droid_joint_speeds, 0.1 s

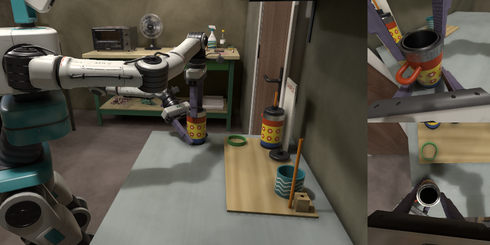R joints 84 24 -72 65 -102 102 83, 582 -181 134, 0 -1 -100, -70 -71 0, 75. L joints 54 0 -61 56 -101 43 -43, 583 -187 19, 23 -79 -57, -96 -27 0, 73. Torso joints 350. Camera 75 -1028 489, 43 82 -38, 88 -47 -1

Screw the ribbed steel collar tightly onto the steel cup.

[-0.04, -0.01, 0.07, 0.04, -0.09, 0.07, 1.96, 0.43, 0.00, 0.01, 0.00, 0.01, 0.00, 0.00, 0.00, 0.48, 0.000]
